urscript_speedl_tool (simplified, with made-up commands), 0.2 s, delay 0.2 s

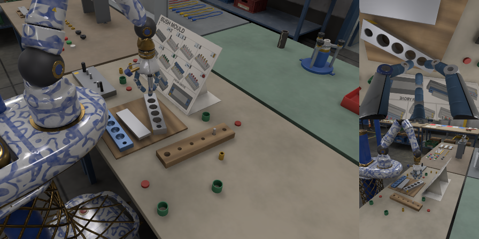R -100 604 894, 1 100 1, -28 -1 96, 27, tips 0 -22 146, 19 11 146, -19 10 146. Base. Camera 707, 2 64 76, 100 -3 0

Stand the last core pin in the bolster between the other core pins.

speedl(in_tool([-0.168, -0.182, -0.003, 0.02, -0.03, 0.15]), a=5)
rq_move(207)
set_thumb([0.000, 0.000, 0.000])
set_index([0.000, 0.000, 0.000])
set_middle([0.000, 0.000, 0.000])
set_base([0.000, 0.000, 0.00])
